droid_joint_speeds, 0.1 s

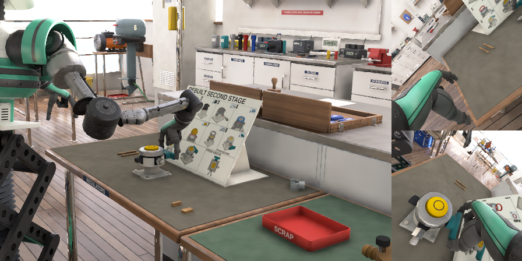R joints -27 41 48 99 89 -90 -78, 277 -508 66, -2 1 -100, 60 80 -1, 48, tips 12 7 124, 16 96 125, 6 45 62, -10 43 56, -22 41 51. L joints 103 41 -111 128 47 -51 61, 402 -2 136, 1 1 -100, -73 69 0, 92, tips 15 7 124, 24 -101 125, 6 -100 125, -10 -40 66, -21 -39 60. Torso joints 218. Base. Camera -1305 -1128 545, 92 31 -23, 32 -95 1

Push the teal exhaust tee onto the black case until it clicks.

[-0.01, 0.04, 0.11, 0.07, 0.05, -0.10, 0.10, 0.48, 0.001, -0.012, -0.001, 0.000, 0.011, -0.001, 0.000, 0.000, 0.000, 0.000, 0.000, 0.000, 0.000, 0.000, 0.000, 0.00, 0.00, 0.00, 0.00, 0.00, 0.00, 0.00, 0.03, 0.000, 0.000, 0.000, 0.000, 0.000, 0.000, 0.000, 0.000, 0.000, 0.000, 0.000, 0.000, 0.000, 0.000, 0.000, 0.000, 0.000, 0.000, 0.00]
